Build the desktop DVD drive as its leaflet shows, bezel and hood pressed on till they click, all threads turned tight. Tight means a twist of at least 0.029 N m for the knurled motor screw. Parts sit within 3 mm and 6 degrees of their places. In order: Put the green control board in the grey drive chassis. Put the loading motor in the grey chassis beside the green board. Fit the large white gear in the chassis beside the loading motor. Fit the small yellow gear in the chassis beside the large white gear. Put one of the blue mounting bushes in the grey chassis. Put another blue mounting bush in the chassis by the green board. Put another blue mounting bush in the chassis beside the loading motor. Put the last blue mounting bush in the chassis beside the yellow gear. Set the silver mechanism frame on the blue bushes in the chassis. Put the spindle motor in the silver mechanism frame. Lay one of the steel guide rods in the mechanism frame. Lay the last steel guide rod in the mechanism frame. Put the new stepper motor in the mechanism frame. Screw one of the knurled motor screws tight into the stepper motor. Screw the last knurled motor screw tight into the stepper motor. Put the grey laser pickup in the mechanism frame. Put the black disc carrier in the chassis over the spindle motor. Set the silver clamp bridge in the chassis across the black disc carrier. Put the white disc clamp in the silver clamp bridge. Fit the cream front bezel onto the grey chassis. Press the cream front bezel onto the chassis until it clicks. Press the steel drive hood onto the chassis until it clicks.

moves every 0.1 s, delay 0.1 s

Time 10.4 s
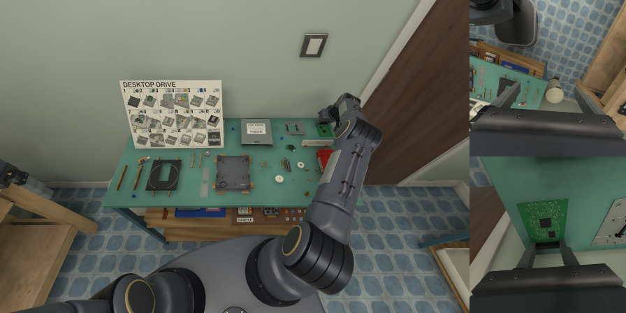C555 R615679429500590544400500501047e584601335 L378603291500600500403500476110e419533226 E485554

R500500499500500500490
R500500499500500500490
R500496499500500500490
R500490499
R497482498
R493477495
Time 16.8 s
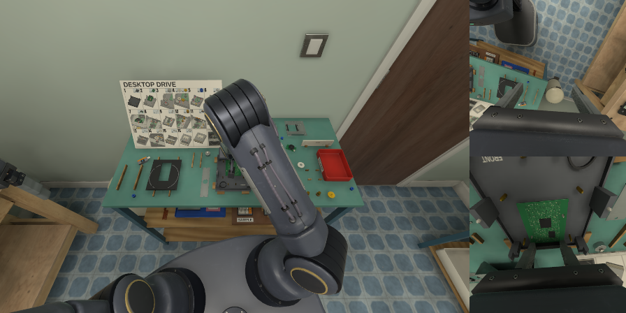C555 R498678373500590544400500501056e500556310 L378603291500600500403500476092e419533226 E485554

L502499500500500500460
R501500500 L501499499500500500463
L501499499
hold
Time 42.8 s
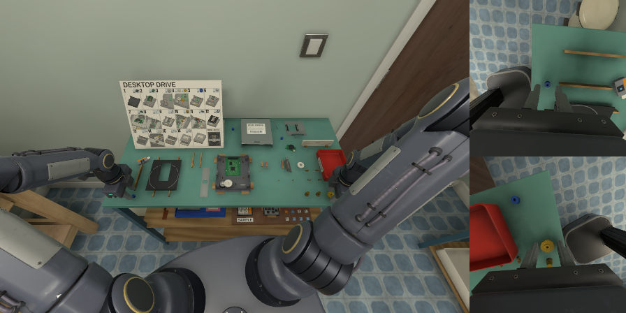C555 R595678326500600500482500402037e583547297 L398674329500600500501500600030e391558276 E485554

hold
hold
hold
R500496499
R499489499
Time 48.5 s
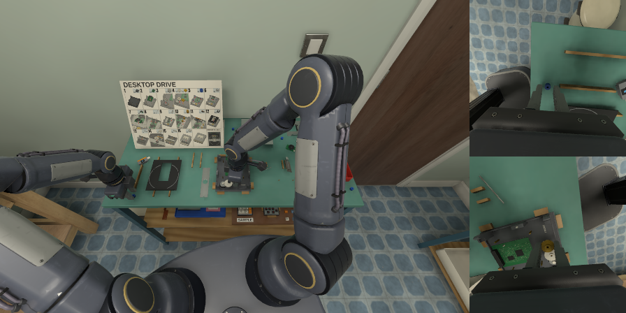C555 R501673340499600501482500402024e536547316 L398677329500600500501500600022e391560277 E485554

L501497500
hold
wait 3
R500498500
R500496500
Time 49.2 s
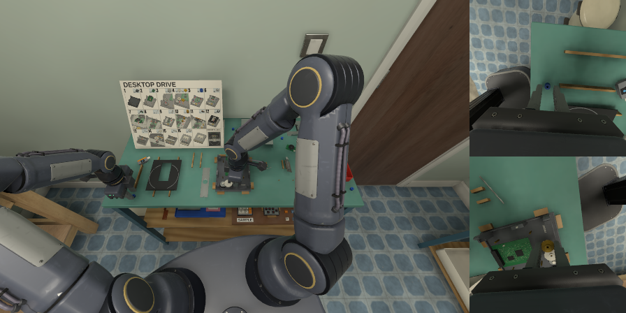C555 R501673340499600500482500402024e536547316 L398676329500600500501500600022e391559277 E485554

R501496499
hold
hold
hold
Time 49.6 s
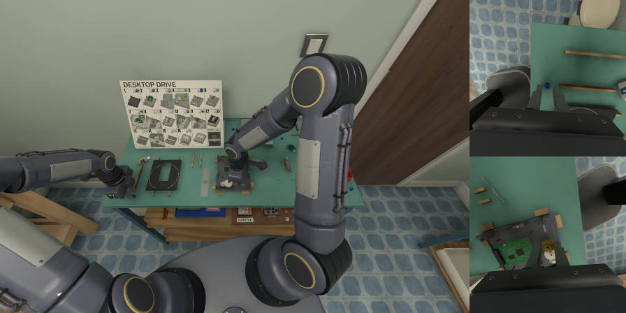C555 R501672340499600500482500402024e536547316 L398676329500600500501500600022e391559277 E485554

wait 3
R500500499 L500500499
R499503499 L500502499
R498505500 L500503499
R499505500 L500503499
R500505499 L501503499
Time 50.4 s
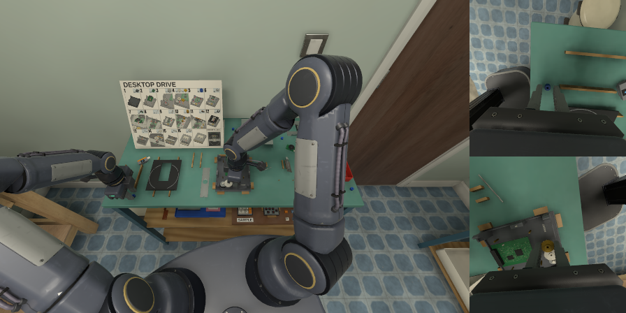C555 R500673340499600500482500402024e535548316 L398678329500600500501500600022e390560277 E485554

R501505499 L501503499
R501505499 L501502499
R501506499 L500502499
R501506499 L500502499
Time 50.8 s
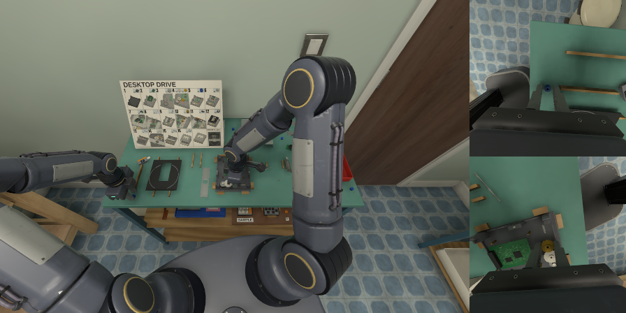C555 R500676339499600500482500402024e533549318 L398679328500600500501500600022e390561278 E485554

R501504500 L500502499
R500502500
hold
L501499500
hold
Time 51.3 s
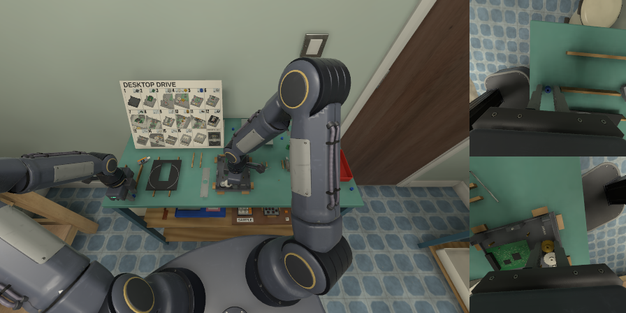C555 R500677340499600500482500402024e533550319 L397680328500600500501500600022e390561278 E485554

R501500499500500501510 L501499500501500501478
R501500499500500501507
hold
hold
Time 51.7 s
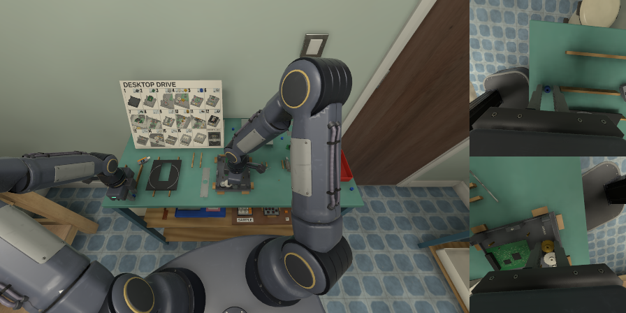C555 R500677340498600500482500402031e533550319 L398680329499600500501500600014e390561278 E485554

hold
hold
R500497499 L501497499
R500490499 L501491499
R503483499500499500500 L503484500
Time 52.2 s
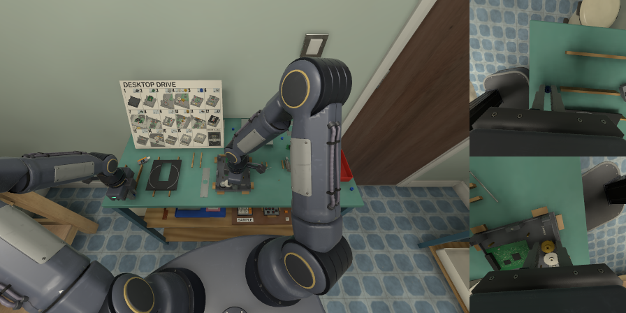C555 R500677339498600500482500402031e534549318 L398679328499600500501500600011e391560277 E485554

R512478499 L506479502
R524480499500498500500 L512477504
R540487498500497500500 L518479507500501499500
R551495498500496499500 L525483511
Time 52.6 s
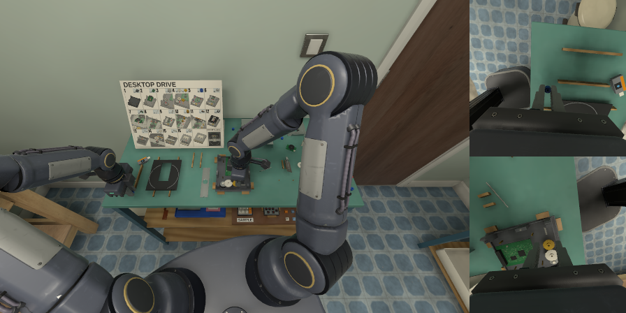C555 R507669339498600500484500401031e544544312 L401671330499600501501499600011e394556275 E485554

R558499497500495499500 L534489515499502500500
R558500497500495500500 L542493518500503500500
R558500497500495500500 L547497520500503500500
R559500497500495499500 L550498522500503500500
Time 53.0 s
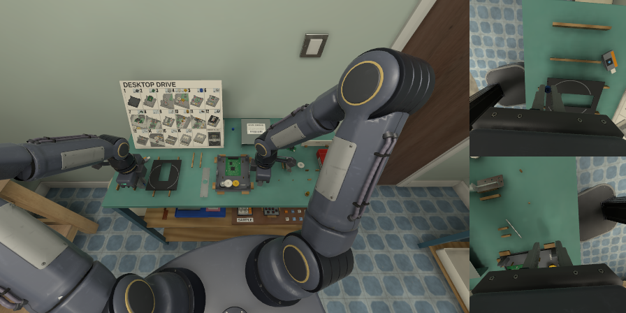C555 R530668338498600500491500400031e559542306 L415667336500600500504500600011e399555282 E485554

R559500497500495499500 L551500523500503500500
R558499497500495499500 L550500522500503500500
R560499497500495499500 L551500523501503500500
R559499498500495500500 L550499522501503500500
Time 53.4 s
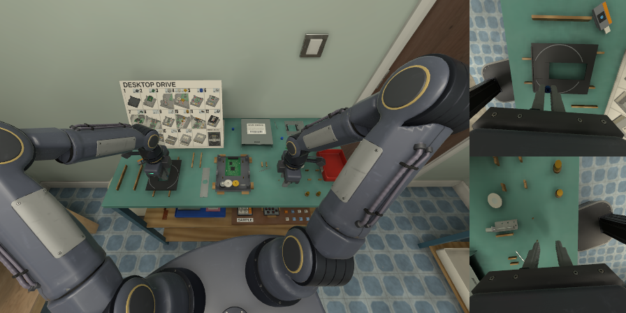C555 R551668337499600500497500400031e568542301 L433667344500600500508500600011e406558291 E485554

R559499498500495500500 L551499523500503499500
R558499497500495499500 L550499522500503499500
R558500497500495499500 L550500523
R559499497500495499500 L550500523501503500500
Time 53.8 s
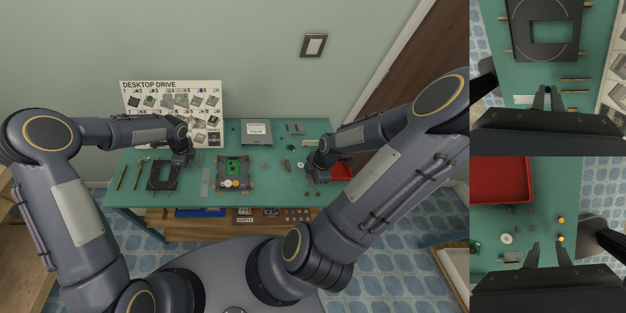C555 R575668336499600500504500400031e576543295 L454667354500600499512501599011e418562301 E485554

R559499497500495499500 L550500522500503500500
R557499497501495499500 L545499520500503500500
R557499497501495499500 L540500517
R552500496500495499500 L532503514501502500500
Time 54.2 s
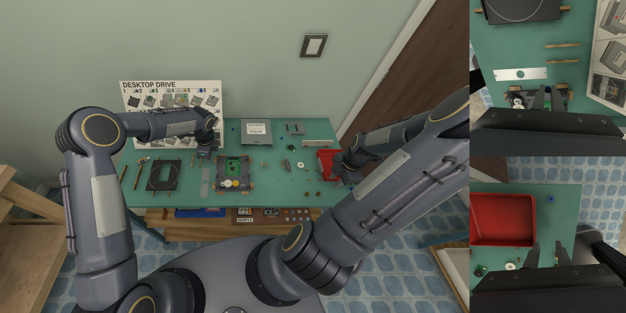C555 R599668335499600500511500401031e583546292 L475667363500600499516501599011e432569310 E485554

R545502497500496499500 L524506511
R534507498500497500500 L516510507
R518512498 L508513503
R505514498 L502513501
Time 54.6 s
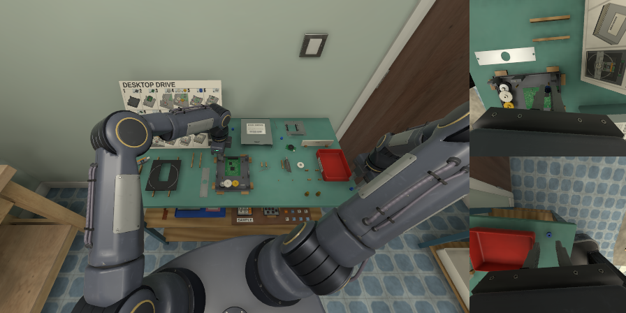C555 R619671334499600500517500401031e591552293 L486670368500600500518501598011e441576315 E485554

R499509499 L499508499
L499503499
R500500499
hold
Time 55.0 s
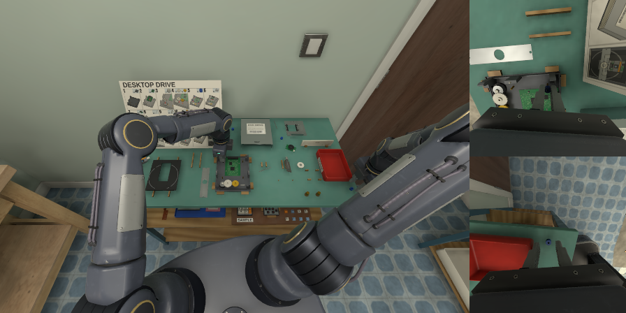C555 R619674334499600500517500401031e592554294 L486673368500600500518500598011e442578315 E485554

hold
R499499499
hold
hold
R498498499 L498499498
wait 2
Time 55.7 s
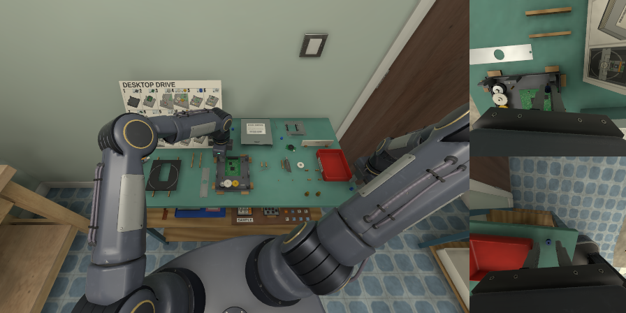C555 R619674334500600500517500401031e592553294 L486673368500600500518500598011e442577315 E485554

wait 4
R499500498500500499490 L499501499500501500500
R498503498 L500503499
R498504498 L500505499
R499505499 L500505499
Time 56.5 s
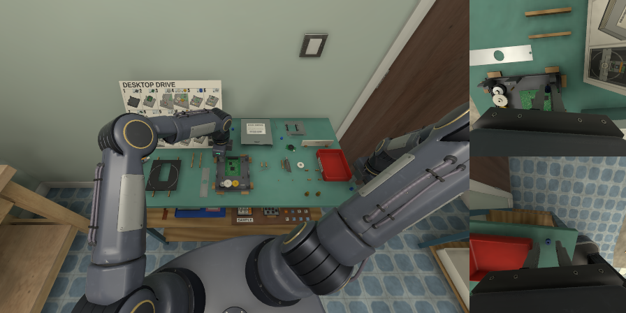C555 R619675334500600500517500401022e592554295 L486674368500600500518500598011e442578316 E485554

R500504499 L499505499
R499505499 L499505499
R499505499 L499505499
R499505499 L499505499
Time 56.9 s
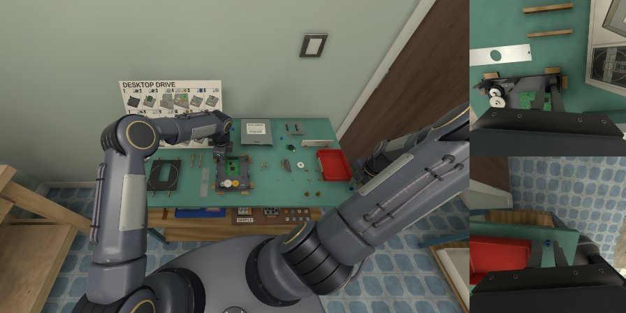C555 R619677334500600500517500401021e593555296 L486677368500600500518500598011e442579316 E485554

R500504499 L499505499
R499503499 L499505499
R499502499 L499504499
hold
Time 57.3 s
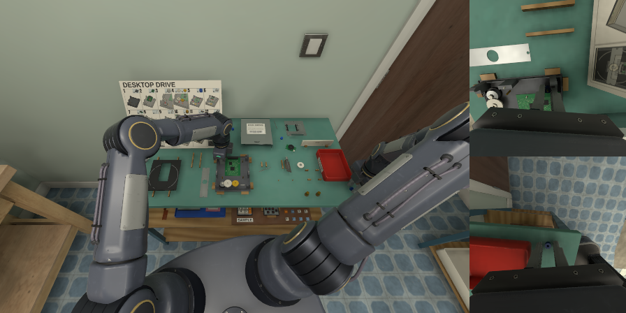C555 R619680334500600500517500401021e593556297 L486679368500600500518500598011e442581317 E485554

hold
hold
R499499499500500500478 L499500499500500500510
L499500499500500500508
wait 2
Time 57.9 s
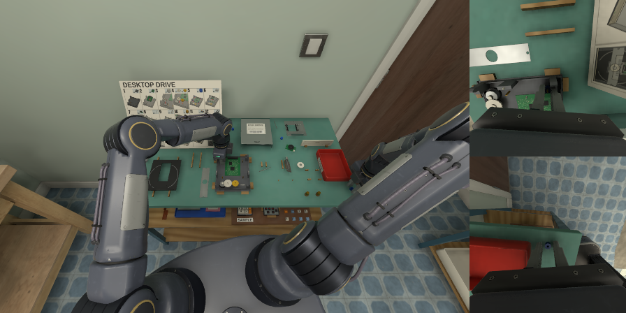C555 R619680334500600500517500401021e594556297 L486679368500600500518500598013e442581317 E485554

hold
hold
hold
hold
R500495499 L499497498e497502501
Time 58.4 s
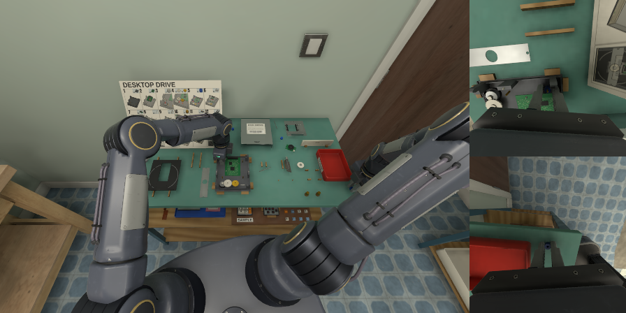C555 R619680334500600500517500401012e594556297 L486679368500600500518500598019e442581317 E485554

R499488499 L499490498
R496482500 L499479499
R492477501 L499469499
R485477503 L492467499500498500500
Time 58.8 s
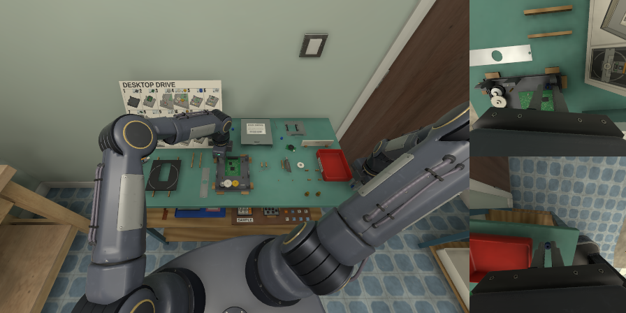C555 R617673334501600500517500401012e591552294 L486672368500600500518500598019e440577315 E485554

R478480505 L481470499500495500500
R468485508 L467477500500492500500
R459490511 L454488500500489500500
R451495514 L445496500500487500500
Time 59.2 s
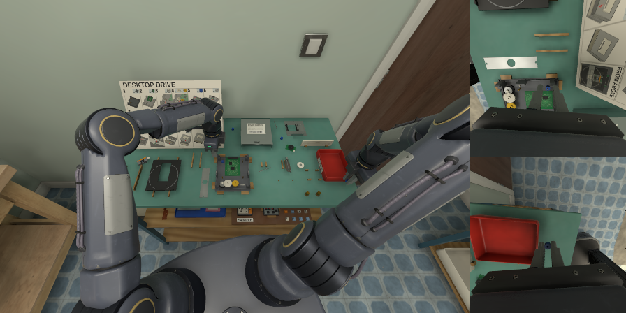C555 R608668337501600500517500401012e586548293 L477663369500600500510500599019e435572312 E485554

R446497515 L441499500500486500500
R443499515 L440499500500485500500
R444499515 L440499500500485500500
R443500516 L439499500500485500500
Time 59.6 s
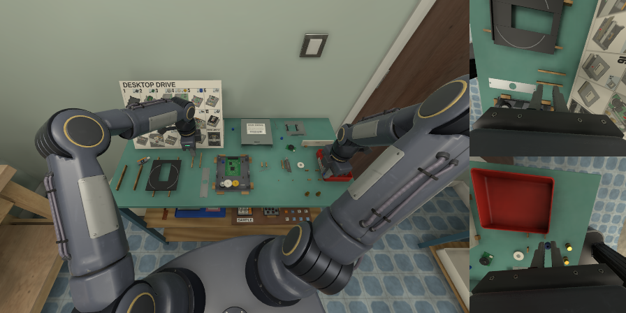C555 R583667345501600500517500401012e578546298 L450662369500600500487500599019e420568306 E485554

R444499516 L441499500500485500500
R444499515 L441499501500485500500
R444499515 L441500500500485500500
R444500515 L440499500500486500500
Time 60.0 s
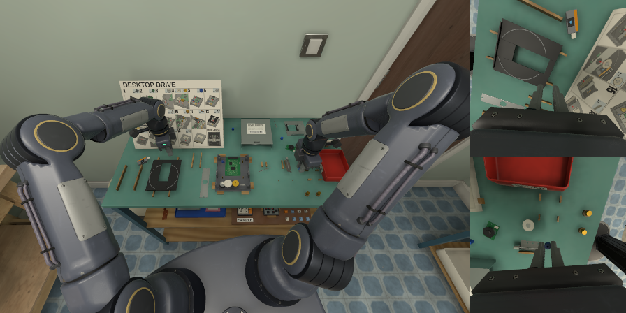C555 R560667352501600500517499401012e571546305 L425662370500600500466500594019e410568302 E485554

R444499515 L441499500500486500500
R444499515 L444500501500486501500
R444499516 L449502500500487501500
R444500516 L462509499500491500500
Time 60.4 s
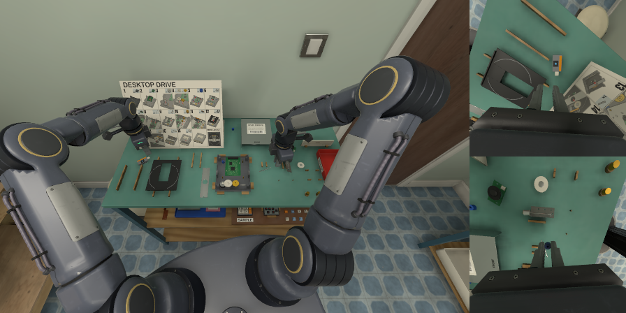C555 R540667358501600500517499401012e564548312 L405663371500600500450500587019e404570300 E485554

R444500515 L477518499501495500500
R449500514 L491524500
R456501512 L498523500500499501500
R464503510 L500516499
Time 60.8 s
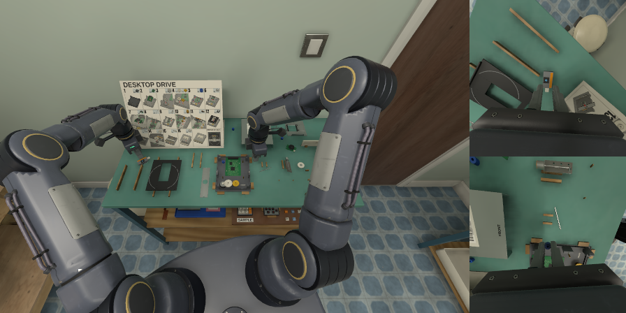C555 R516667365501600499517499401012e550553322 L397672371500600500444500583019e400577301 E485554

R473506507 L501508499
R482510505
R491514502
R498513500
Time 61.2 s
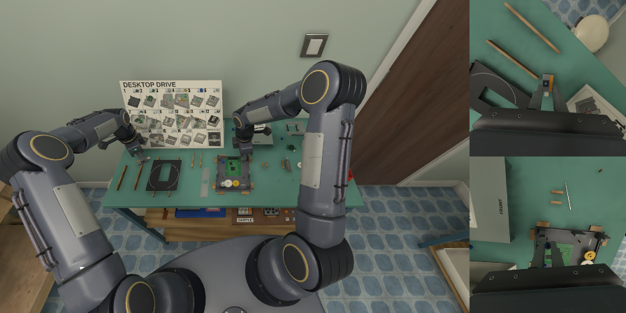C555 R508671368501600500517499401012e544557326 L397674371500600500444500583019e401578302 E485554

R500508499
hold
R501500499
hold
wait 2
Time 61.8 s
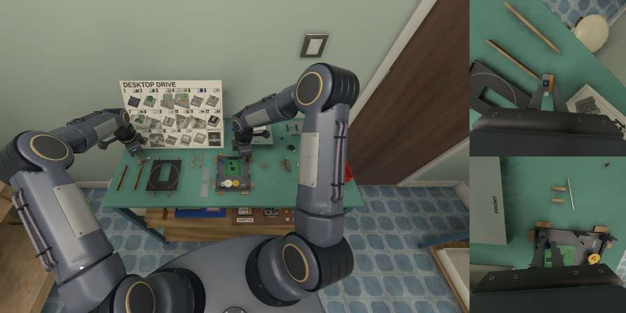C555 R508674368501600500517500401012e544558327 L397674371500600500444500583019e401578302 E485554

hold
R502499500 L501500499
hold
hold
L501499499
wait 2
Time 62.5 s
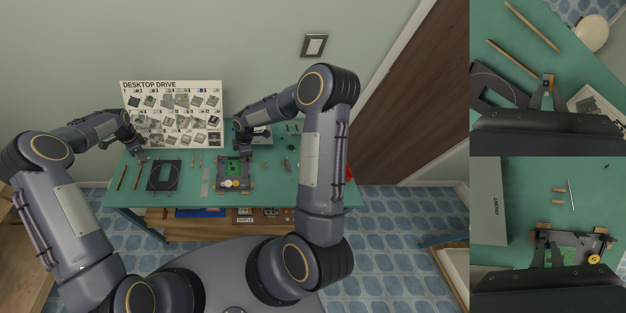C555 R508674368501600500517500401012e544558327 L397674371500600500444500583019e401578302 E485554

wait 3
R501501499
R501503499
R501505499
R501506499
R501506499
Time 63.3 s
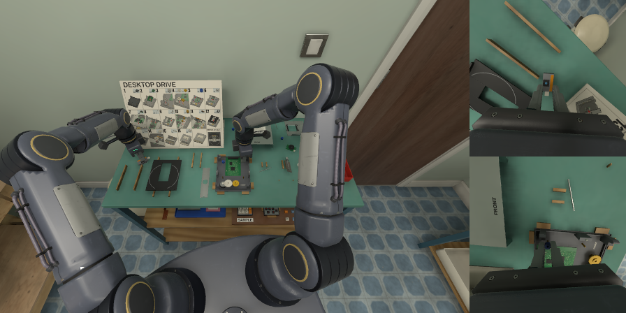C555 R509675368501600500517500401012e544559328 L397674371500600500444500583019e401578302 E485554

R500505499
R500505499
R500505499
R501505499
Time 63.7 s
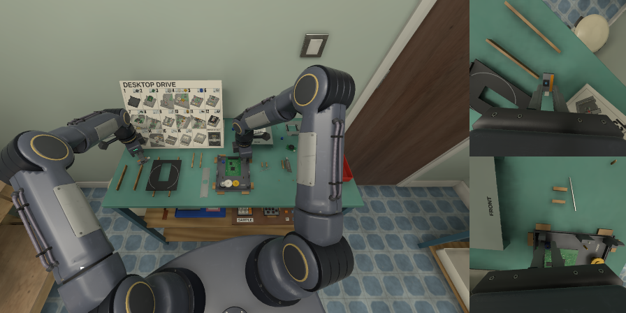C555 R509677368501600500517500401012e543560329 L397674371500600500444500583019e401578302 E485554

R501505499
hold
R500501499
R500499499
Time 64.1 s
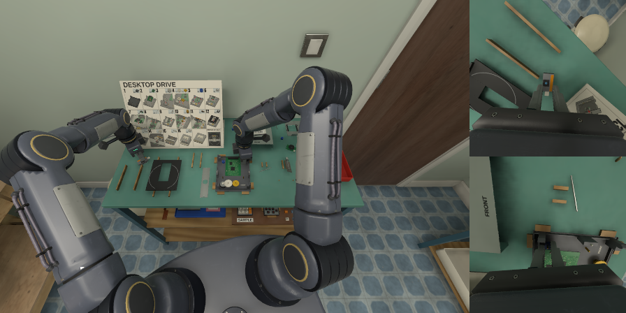C555 R509679368500600500517500401012e543561330 L397674371500600500444500583019e401578302 E485554

hold
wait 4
R501500499501500500510
hold
hold
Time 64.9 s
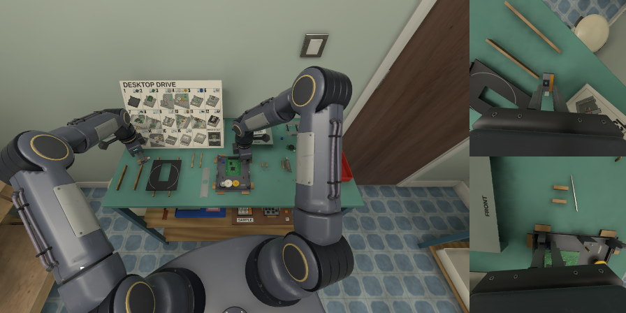C555 R509679368501600500517500401012e543561329 L397674371500600500444500583019e401578302 E485554

hold
hold
hold
R500497500
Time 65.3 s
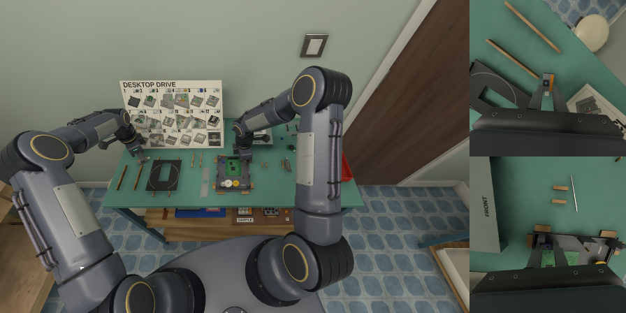C555 R509679368501600501517500401021e543561329 L397674371500600500444500583019e401578302 E485554

R500491500
R499484503500500501500
R498477509499501502500
R496476519499502503500
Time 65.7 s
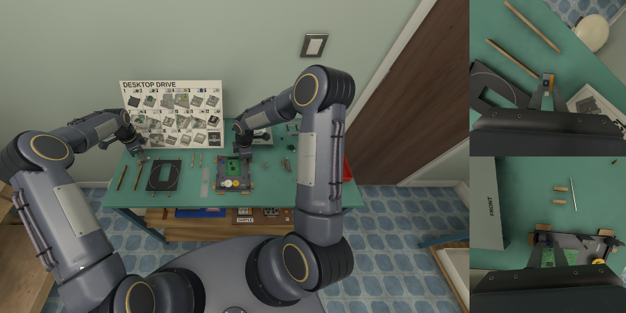C555 R508676368500600500517500401022e543559328 L397674371500600500444500583019e401578302 E485554

R494481531499503504500
R492489541500504505500
R489494549500505507500
R489498552499505508500
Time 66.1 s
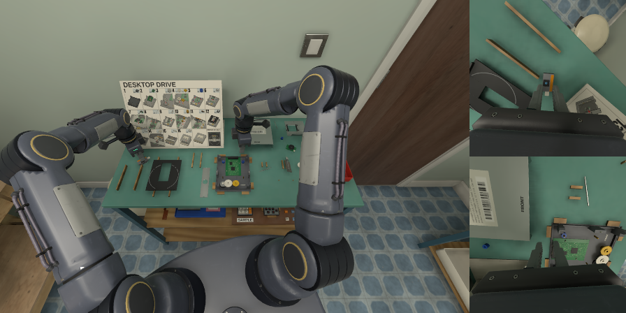C555 R506668380495600499513500401022e546562330 L397674371500600500444500583019e401578302 E485554

R488499553499505508500
R489499553500505508500
R489499549501505507500
R490501544501505506500
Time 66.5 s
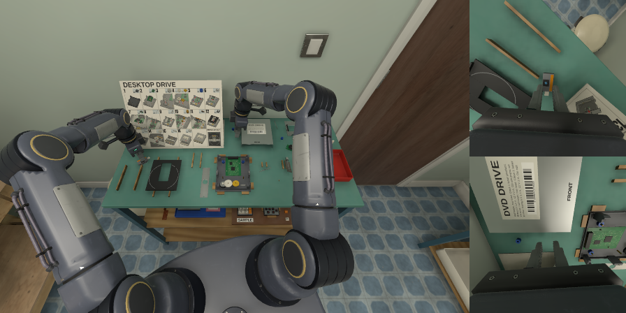C555 R501668405482598499505500400022e542581341 L397674371500600500444500583019e401578302 E485554

R492505536501504505500
R494509527501503504500
R497512513
R499513504
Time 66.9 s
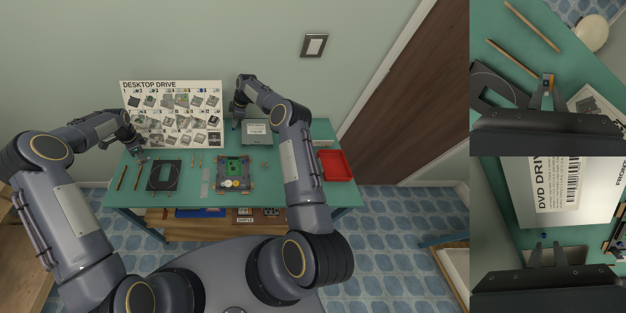C555 R498671419476597500500500400022e536597346 L397674371500600500444500583019e401578302 E485554

R501508500
hold
R501499499
hold
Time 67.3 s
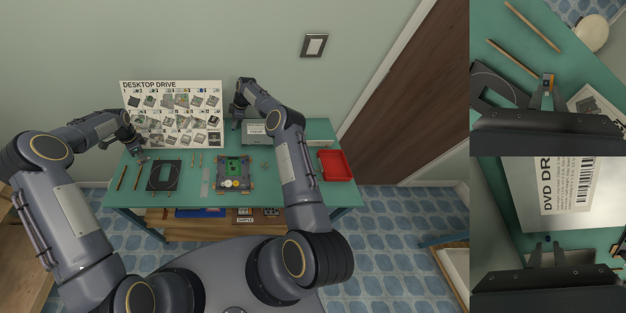C555 R498674419476597500500500400022e536599346 L397674371500600500444500583019e401578302 E485554

hold
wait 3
R500505498
R500510498
R501512498
